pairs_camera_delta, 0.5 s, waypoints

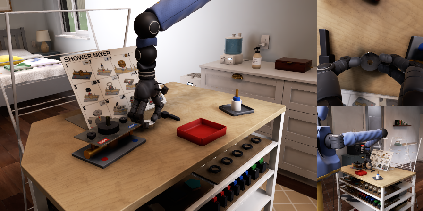R -38 70 1031, 2 95 31, -58 27 -77, 41, tips 0 -33 158, 15 31 160, -15 31 160. Camera 420, -4 -94 -33

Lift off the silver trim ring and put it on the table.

position x=+0 y=+11 z=+4 rotation rx=+0.0 ry=-0.1 rz=+0.2 grip=-14 thumb thumb_x=+0 thumb_y=+12 thumb_z=-5 index index_x=+0 index_y=-11 index_z=-4 middle middle_x=+0 middle_y=-11 middle_z=-4
